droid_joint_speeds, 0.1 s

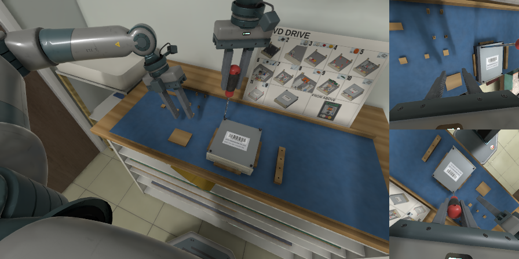R joints 119 2 -106 84 -59 79 44, 567 99 204, -1 2 -100, -52 86 2, 33. L joints 93 63 -92 120 -75 71 54, 506 238 79, -1 -40 -92, -2 -92 40, 50. Torso joints 590. Camera 126 32 511, 59 25 -77, 39 -92 0

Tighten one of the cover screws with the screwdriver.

[-0.22, 0.01, 0.30, -0.05, -0.22, 0.27, -2.02, 0.82, 0.00, 0.00, 0.00, 0.00, 0.00, 0.00, 0.00, 0.61, 0.000]
